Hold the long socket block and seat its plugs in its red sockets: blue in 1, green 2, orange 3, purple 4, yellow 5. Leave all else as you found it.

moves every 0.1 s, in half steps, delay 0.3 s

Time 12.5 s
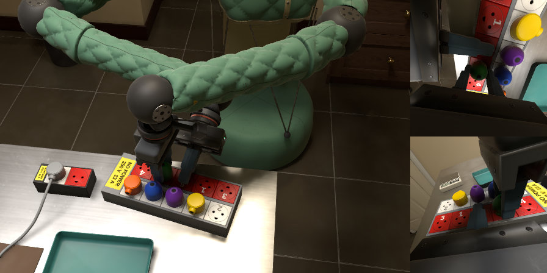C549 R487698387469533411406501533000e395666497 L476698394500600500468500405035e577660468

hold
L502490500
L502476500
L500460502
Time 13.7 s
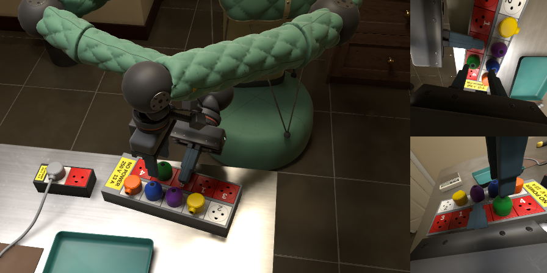C549 R487698387469533411406501533000e395666497 L475687389498600501468500405043e570653471

L501502494498500502500e470462521
L510494495e475474516
hold
hold
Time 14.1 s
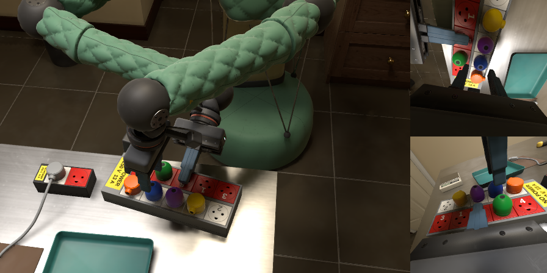C549 R487698387469533411406501533000e395666497 L472689382494600503467501406043e558645476

hold
L503500506
hold
L503500506
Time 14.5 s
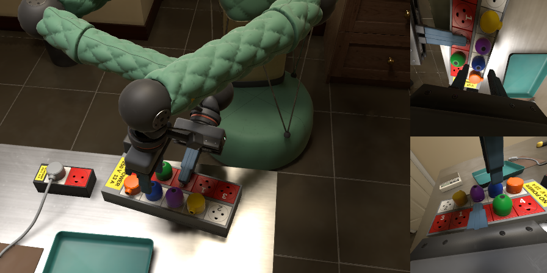C549 R487698387469533411406501533000e395666497 L472688381494600502468500405043e558644476

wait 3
L505514506
L505530506500500502500
L504540504
L502536502
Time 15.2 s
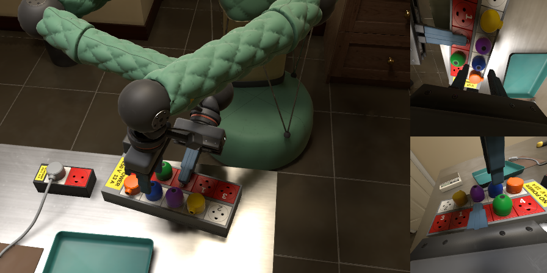C549 R487698387469533411406501533000e395666497 L472688381494600502468500405043e559644476

L502526504
L502516504500500500460
L504506504500500500460
L502502504500500500463
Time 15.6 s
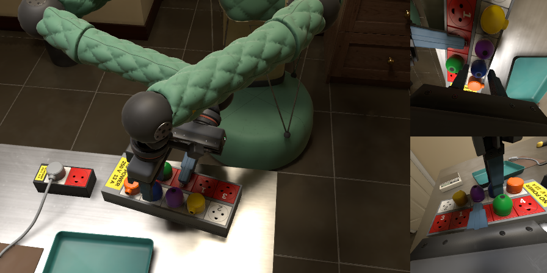C549 R487698387469533411406501533000e395666497 L472697381493600502468500405043e561649474

hold
L504502504
hold
hold
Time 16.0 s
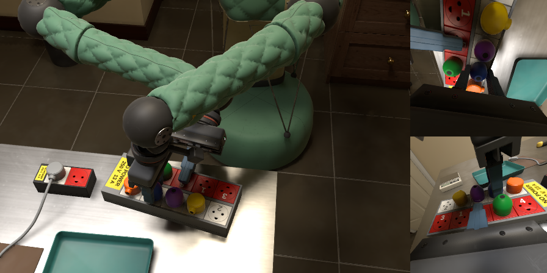C549 R487698387469533411406501533000e395666497 L472698381493600502468500405035e561649474

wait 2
L502492504
L504482504
L504466504
L505448506500498500500
L505432506498482500500
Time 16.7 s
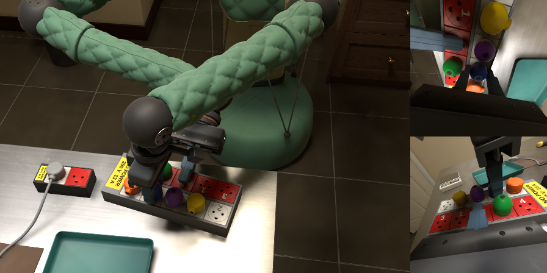C549 R487698387469533411406501533000e395666497 L472698381493600503468500405035e560649474

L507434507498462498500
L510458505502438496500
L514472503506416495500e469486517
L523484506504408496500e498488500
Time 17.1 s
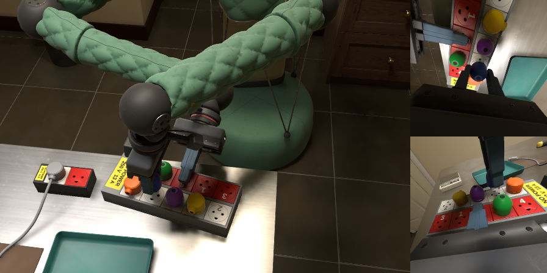C549 R487698387469533411406501533000e395666497 L472688381494600502477500403035e560645475

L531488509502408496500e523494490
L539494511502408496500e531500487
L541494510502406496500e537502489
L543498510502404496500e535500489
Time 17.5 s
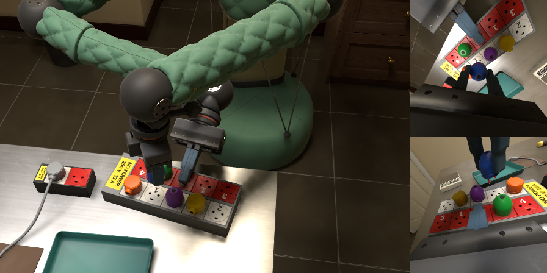C549 R487698387469533411406501533000e395666497 L476683382497600501538502408035e562640475

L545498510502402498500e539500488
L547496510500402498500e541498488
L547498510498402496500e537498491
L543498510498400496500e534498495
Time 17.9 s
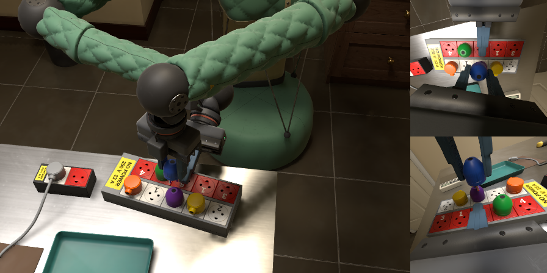C549 R487698387469533411406501533000e395666497 L485682384500600500593500464035e578637470

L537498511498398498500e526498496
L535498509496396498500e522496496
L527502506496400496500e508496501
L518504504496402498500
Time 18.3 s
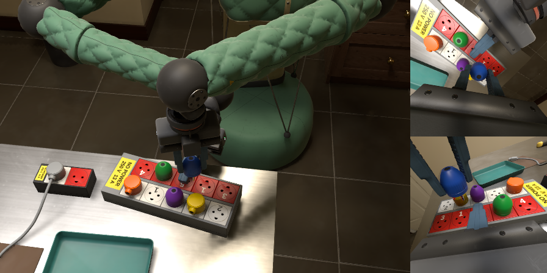C549 R487698387469533411406501533000e395666497 L494682386503600499592498538035e590634468

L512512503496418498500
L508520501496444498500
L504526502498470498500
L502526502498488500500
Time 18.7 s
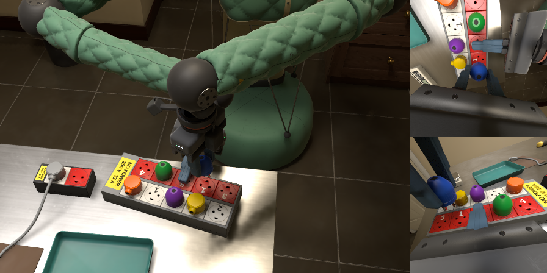C549 R487698387469533411406501533000e395666497 L499684387506600498545499589035e593633468

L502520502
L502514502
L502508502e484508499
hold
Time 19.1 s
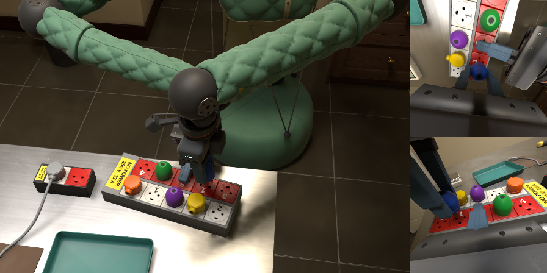C549 R487698387469533411406501533000e395666497 L499690387506600498532500595035e594635467

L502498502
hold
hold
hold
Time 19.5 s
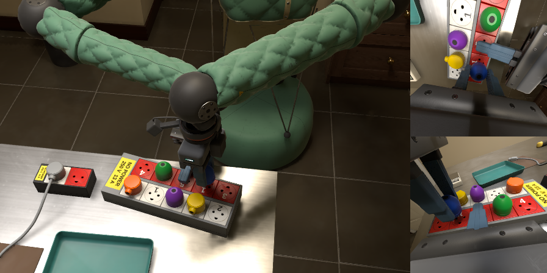C549 R487698387469533411406501533000e395666497 L499691387506600498533500595035e594635468

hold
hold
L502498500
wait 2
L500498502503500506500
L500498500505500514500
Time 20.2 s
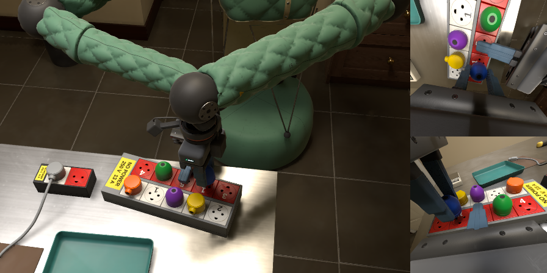C549 R487698387469533411406501533000e395666497 L499691386506600498533500595035e594635468

L502500500506500518500
L500502502506500518500
L500500502505500516500
L500500502505500510500
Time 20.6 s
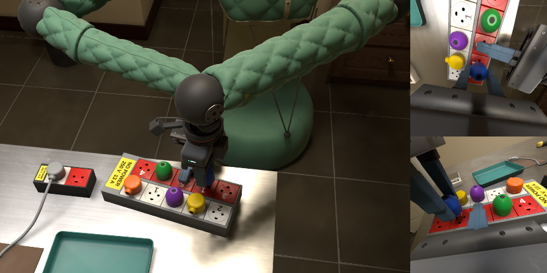C549 R487698387469533411406501533000e395666497 L499691386500600500533500595035e596637467

L498500502503500506500
L500502502
L502504502
L502508502
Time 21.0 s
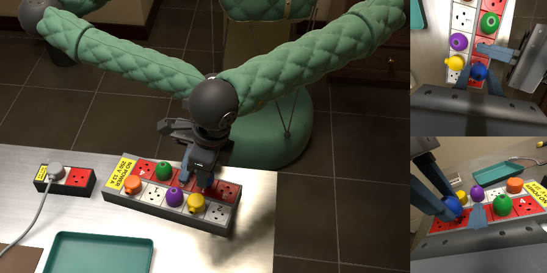C549 R487698387469533411406501533000e395666497 L498692386490599504533500595035e601641466

L502512502
L502518500
L502522500
L502530500
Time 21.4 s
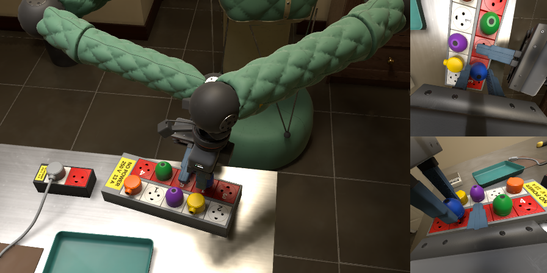C549 R487698387469533411406501533000e395666497 L498694387490599504533500595035e601641466

L502534502
L502538500e492520501
L502534500e488520499
Le488518499
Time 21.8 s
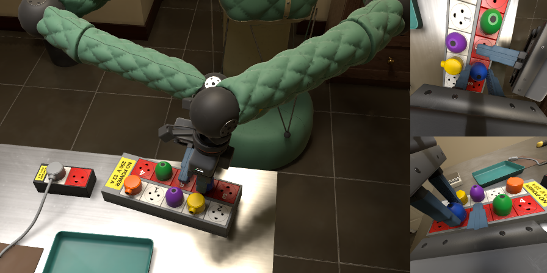C549 R487698387469533411406501533000e395666497 L498697387490599504533500595035e601643466

hold
hold
L502508500
L502494500
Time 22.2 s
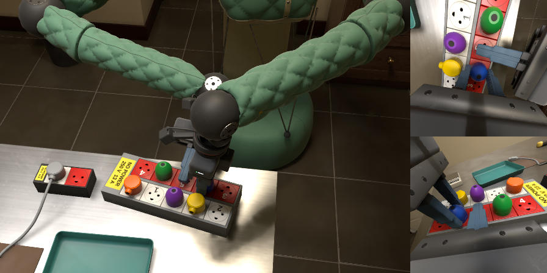C549 R487698387469533411406501533000e395666497 L498698387489599504533500595035e601644465

L502492502
L502490502
hold
hold
L502490500500500498510
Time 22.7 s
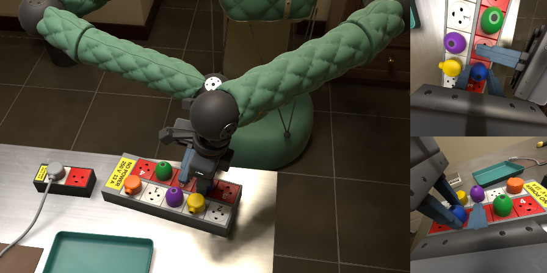C549 R487698387469533411406501533000e395666497 L498698386490599504533500595035e601644465

L502490500500500498508
L502492502
hold
L502494502
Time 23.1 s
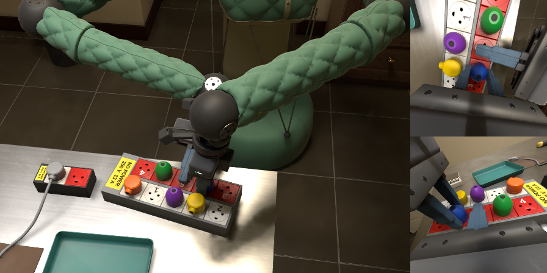C549 R487698387469533411406501533000e395666497 L498698386490599504533500595038e601643466

L502480500
L502466502
L502458502
L496458498
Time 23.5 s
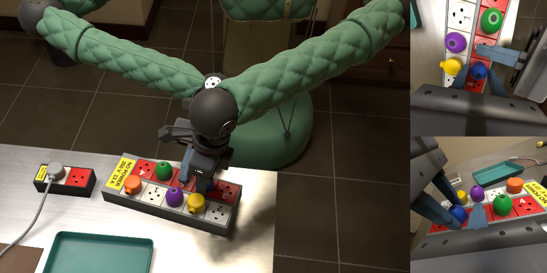C549 R487698387469533411406501533000e395666497 L499696386491599504533500595043e601642466

L481472492498500498500
L464486481497500494500
L447492471497500490500e367502522
L445496469495500488500
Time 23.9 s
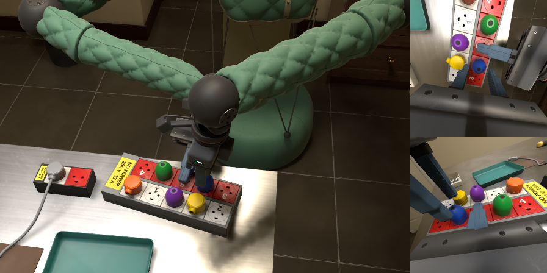C549 R487698387469533411406501533000e395666497 L498688386491600504533500595043e597639467

L454502476495500490500
R500532502 L472506482495500494500
L489506493
R502532502 L498502498498498498500
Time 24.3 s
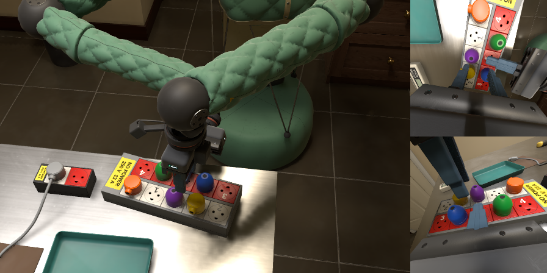C549 R487698387469533411406501533000e395666497 L486687379498600502533499595043e572639472

hold
hold
hold
R500532502
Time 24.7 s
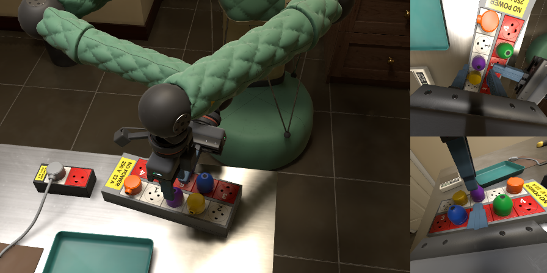C549 R487698387469533411406501533000e395666497 L483688377500600500532500595043e566640473

L504498504
hold
L502506504500502500500
L502522504
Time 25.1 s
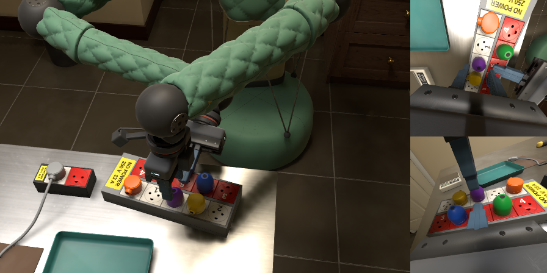C549 R487698387469533411406501533000e395666497 L483688377500600500532500595043e566640473

L502536504
L502540502
L502530502
L500522504
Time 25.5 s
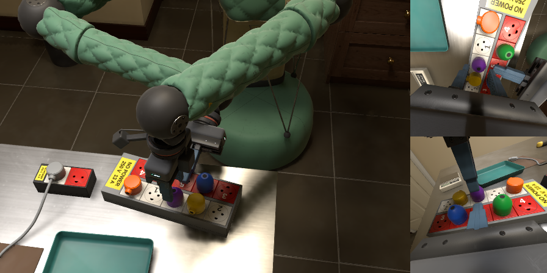C549 R487698387469533411406501533000e395666497 L483690377500600500533500595043e566641473

L502512504500500500460
L502504504500500500460
L504500504500500500460
L502498504500500500462
